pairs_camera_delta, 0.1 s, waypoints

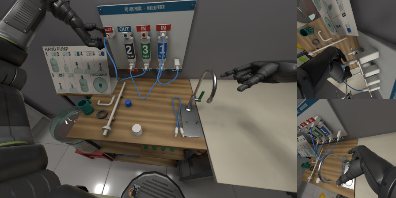R 293 -64 349, -82 39 41, 16 -54 83, 72, tips 15 -12 123, 15 106 124, 6 44 74, -10 40 66, -21 39 60. L -197 -286 478, 94 3 33, 27 -65 -71, 7, tips 18 -31 107, 18 -63 107, 7 -44 72, -10 -41 63, -21 -39 58. Base. Head 18 39. Camera 481, -5 -66 -75

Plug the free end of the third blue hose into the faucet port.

R: position x=+1 y=+0 z=+0 rotation rx=-0.2 ry=+0.0 rz=+0.6 grip=-1 thumb thumb_x=+0 thumb_y=+0 thumb_z=+0 index index_x=+0 index_y=+0 index_z=+0 middle middle_x=+0 middle_y=+0 middle_z=+0 ring ring_x=+0 ring_y=+0 ring_z=+0 little little_x=+0 little_y=+0 little_z=+0 | L: position x=-1 y=+1 z=-1 rotation rx=+0.0 ry=+0.3 rz=+0.4 grip=-1 thumb thumb_x=+0 thumb_y=+1 thumb_z=-1 middle middle_x=+0 middle_y=+1 middle_z=+2 ring ring_x=+0 ring_y=+0 ring_z=+2 little little_x=+0 little_y=+1 little_z=+2 | base forward=+0 left=+0 turn_left=+0.0 | head pan=-0.8 tilt=-0.3
